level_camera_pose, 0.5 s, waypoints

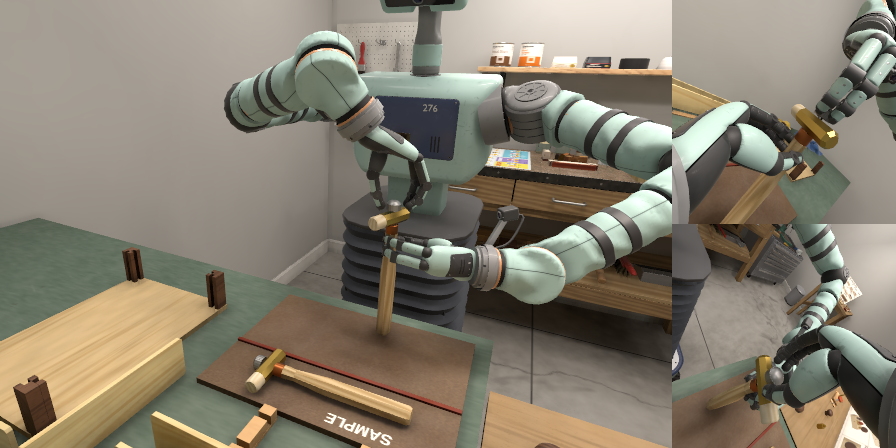R 90 167 550, 4 100 1, 100 -4 7, 27, tips 13 19 104, 20 59 105, 5 59 105. L 94 230 547, -76 0 65, 64 12 76, 10, tips 15 -29 105, 19 -53 105, 5 -50 105. Base. Camera 1260, 1 35 94, 100 -3 0
R522542388504600501600496507027t500500500i500500500m500500500 L523558387424500565564512576010t500500500i500500500m500500500 B500500500

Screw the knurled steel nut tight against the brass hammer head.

R523542388504600503594495534027m500500501 L524558387424500565564512576000t501476490i499512496m500512494
